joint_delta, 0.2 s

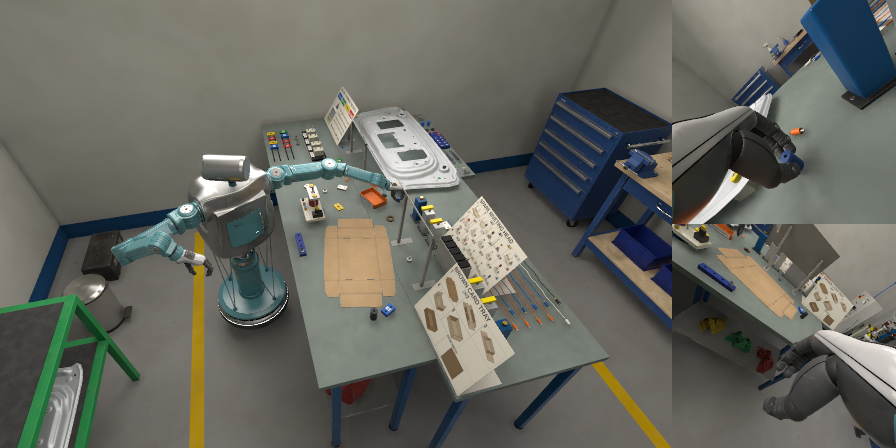R joints 94 83 -49 114 114 -86 -14, 413 -335 247, 0 0 -100, 62 78 0, 40, tips 15 19 124, 24 74 125, 7 74 125. L joints 81 79 -84 41 56 -39 56, 431 859 36, 8 23 -97, -32 -92 -25, 13, tips 15 -33 124, 24 -61 126, 6 -62 125. Torso joints 233. Base. Camera 1534 -528 1466, -56 46 -69, 63 77 0

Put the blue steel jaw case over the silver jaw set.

R500500500500500500500501t500501500i500500500m500500500 L532532517568472453497487t500496499i499503499m500501500 B500500500
